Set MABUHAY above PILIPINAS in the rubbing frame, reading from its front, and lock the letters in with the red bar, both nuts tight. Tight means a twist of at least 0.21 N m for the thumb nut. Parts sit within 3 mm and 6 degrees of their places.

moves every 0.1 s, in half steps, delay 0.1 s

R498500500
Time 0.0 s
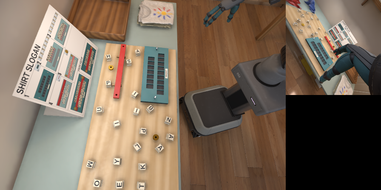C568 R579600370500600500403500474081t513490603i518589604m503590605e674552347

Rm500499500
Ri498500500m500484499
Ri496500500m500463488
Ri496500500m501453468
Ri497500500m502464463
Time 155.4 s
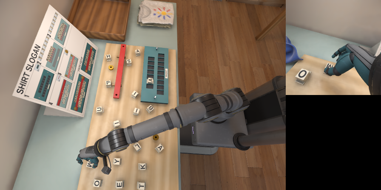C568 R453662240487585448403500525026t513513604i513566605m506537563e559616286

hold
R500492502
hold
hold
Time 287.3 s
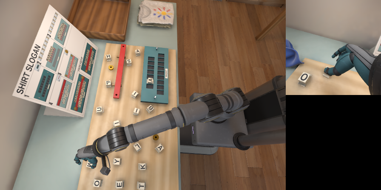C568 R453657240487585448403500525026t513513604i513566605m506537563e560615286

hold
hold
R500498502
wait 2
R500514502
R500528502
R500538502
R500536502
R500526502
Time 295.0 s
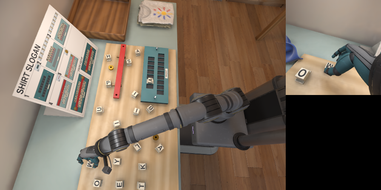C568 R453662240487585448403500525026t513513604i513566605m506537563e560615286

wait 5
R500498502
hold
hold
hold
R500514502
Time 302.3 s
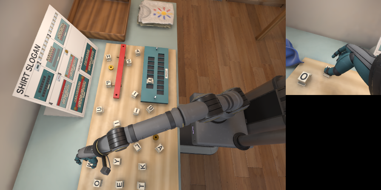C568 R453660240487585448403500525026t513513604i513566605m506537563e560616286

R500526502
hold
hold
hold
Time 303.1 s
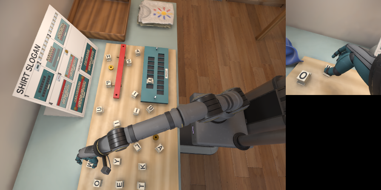C568 R453658240487585448403500525026t513513604i513566605m506537563e560615286

hold
hold
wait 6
R500512502
R500528502
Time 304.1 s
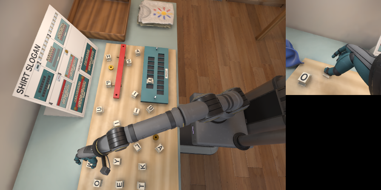C568 R453658240487585448403500525026t513513604i513566605m506537563e560615286

R500538502
R500538500
R500524500
hold
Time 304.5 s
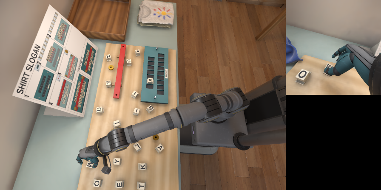C568 R453664240487585448403500525026t513513604i513566605m506537563e559616286

R500502502
hold
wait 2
R500470502
R500446502
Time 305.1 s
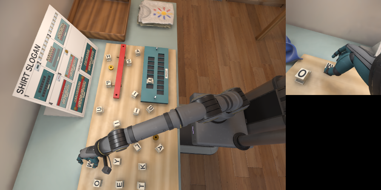C568 R453664240487585448403500525026t513513604i513566605m506537563e559616286

R500446502
hold
hold
hold
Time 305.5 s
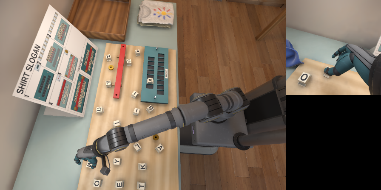C568 R453657240487585448403500525026t513513604i513566605m506537563e560615286

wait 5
R500512502
R500526502
R500538502
R500538502
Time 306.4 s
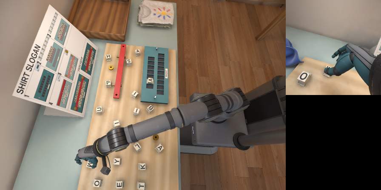C568 R453660240487585448403500525026t513513604i513566605m506537563e560616286

R500526502
hold
hold
R502500502
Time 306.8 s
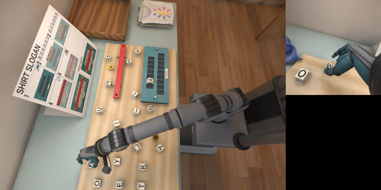C568 R453665240487585448403500525026t513513604i513566605m506537563e559616286

hold
hold
R500470500
R500446502
R500446502
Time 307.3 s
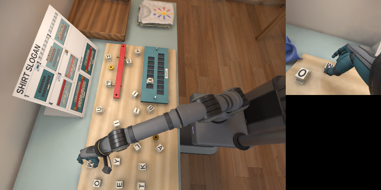C568 R453664240487585448403500525026t513513604i513566605m506537563e559616286

hold
hold
hold
hold
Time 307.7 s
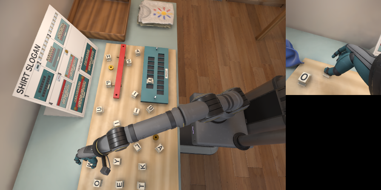C568 R453657240487585448403500525026t513513604i513566605m506537563e560615286

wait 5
R500512502
R500528502
R500538502
R500538502
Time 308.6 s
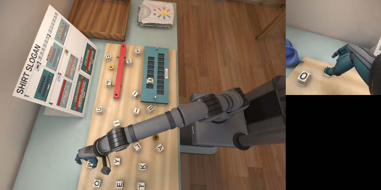C568 R453662240487585448403500525026t513513604i513566605m506537563e560616286

R500524502
R500512502
hold
hold
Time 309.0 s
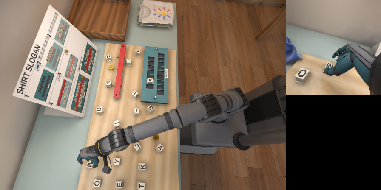C568 R453665240487585448403500525026t513513604i513566605m506537563e559616286

hold
R500470502
R500446500
R500446502
hold
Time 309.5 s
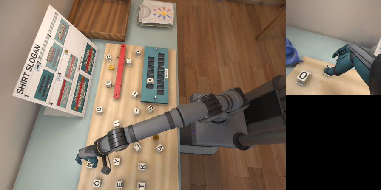C568 R453658240487585448403500525026t513513604i513566605m506537563e560615286

R500492502
hold
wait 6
R500512502
R500528502
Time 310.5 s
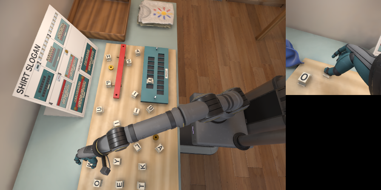C568 R453657240487585448403500525026t513513604i513566605m506537563e560615286

R500538502
R500538502
R500526502
hold
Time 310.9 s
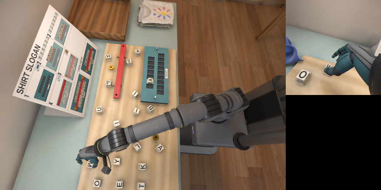C568 R453664240487585448403500525026t513513604i513566605m506537563e559616286

hold
hold
R500470500
R500444500
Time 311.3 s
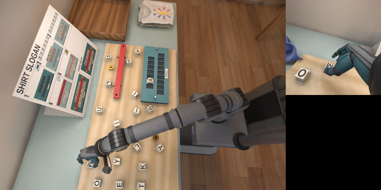C568 R453664240487585448403500525026t513513604i513566605m506537563e559616286

R500446502
hold
R500492502
hold
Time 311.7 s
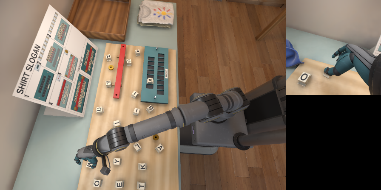C568 R453657240487585448403500525026t513513604i513566605m506537563e560615286

hold
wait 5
R500514502
R500528502
R500538502
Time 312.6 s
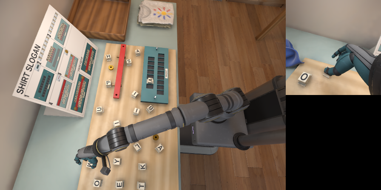C568 R453659240487585448403500525026t513513604i513566605m506537563e560615286

R500536502
R500526502
hold
hold
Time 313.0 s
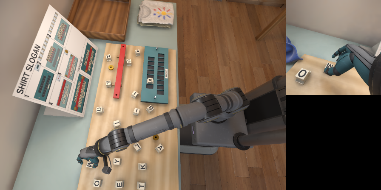C568 R453665240487585448403500525026t513513604i513566605m506537563e559616286

hold
R500470502
R500446502
R500446502
hold
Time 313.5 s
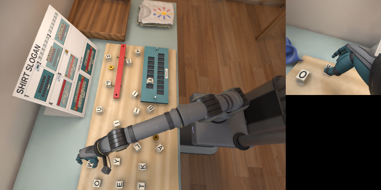C568 R453659240487585448403500525026t513513604i513566605m506537563e560615286

R500492500
hold
hold
hold
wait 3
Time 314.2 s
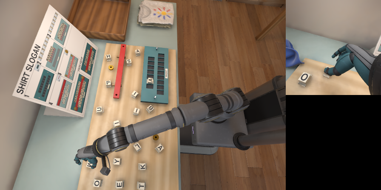C568 R453657240487585448403500525026t513513604i513566605m506537563e560615286

R500498502
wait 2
R500514502
R500528502
R500538502
R500536502
R500526502
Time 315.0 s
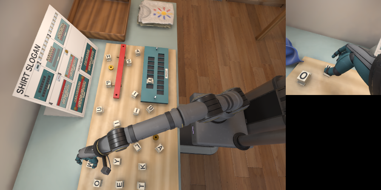C568 R453662240487585448403500525026t513513604i513566605m506537563e559616286

hold
hold
hold
R500470502
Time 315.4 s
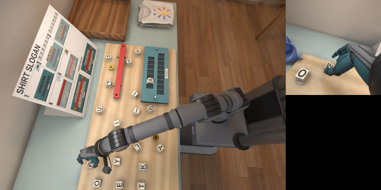C568 R453665240487585448403500525026t513513604i513566605m506537563e559616286

R500446502
R500446502
hold
hold
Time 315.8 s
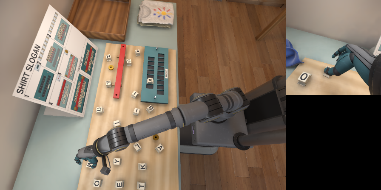C568 R453657240487585448403500525026t513513604i513566605m506537563e560615286

hold
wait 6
R500512502
R500528502
R500538502
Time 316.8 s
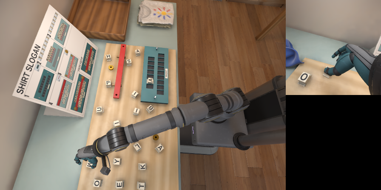C568 R453660240487585448403500525026t513513604i513566605m506537563e560615286

R500538502
R500524502
R500512502
hold
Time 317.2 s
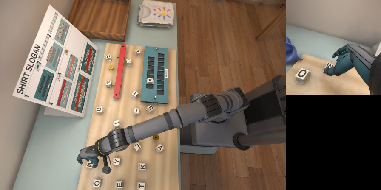C568 R453665240487585448403500525026t513513604i513566605m506537563e559616286

hold
hold
R500470502
R500446502
R500446502
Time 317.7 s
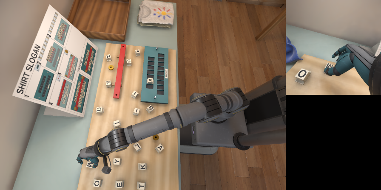C568 R453662240487585448403500525026t513513604i513566605m506537563e559616286

hold
R500492500
hold
hold
hold
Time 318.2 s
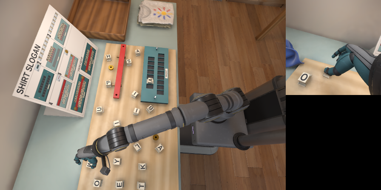C568 R453657240487585448403500525026t513513604i513566605m506537563e560615286

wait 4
R500512502
R500528502
R500538502
R500538502
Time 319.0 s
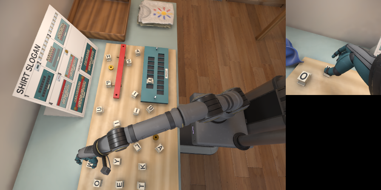C568 R453661240487585448403500525026t513513604i513566605m506537563e560616286

R500526502
hold
hold
hold
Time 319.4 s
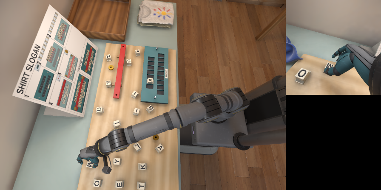C568 R453665240487585448403500525026t513513604i513566605m506537563e559616286

R500470502
R500446502
R500446502
hold
hold
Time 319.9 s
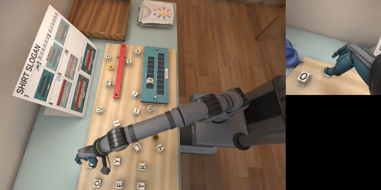C568 R453658240487585448403500525026t513513604i513566605m506537563e560615286

hold
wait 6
R500512502
R500528502
R500538502
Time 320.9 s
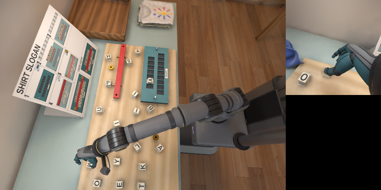C568 R453658240487585448403500525026t513513604i513566605m506537563e560615286

R500538502
R500524502
R500512502
hold
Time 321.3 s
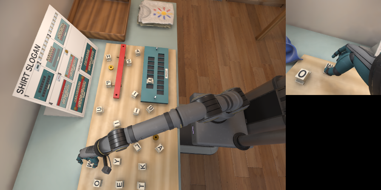C568 R453664240487585448403500525026t513513604i513566605m506537563e559616286

hold
hold
R500470500
R500446500
R502446502
